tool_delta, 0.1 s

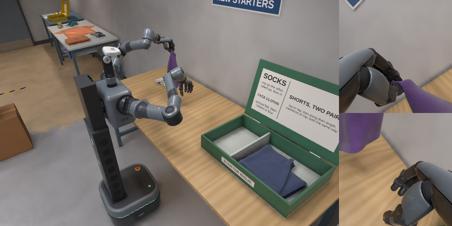R 56 825 1468, -1 100 0, 56 0 83, 42, tips 17 17 124, 26 76 125, 6 76 124, -15 77 121. L -27 605 1713, 28 94 18, -79 33 -51, 0, tips 18 -42 122, 25 -60 125, 6 -57 123, -13 -52 121. Base. Camera 1076, -3 56 83, 100 6 0

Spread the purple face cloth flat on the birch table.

R500500500500500500501t500500500i500500500m500500500r500500500 L500500500500500500500t504467480i498526488m500510495r500500500 B500500500
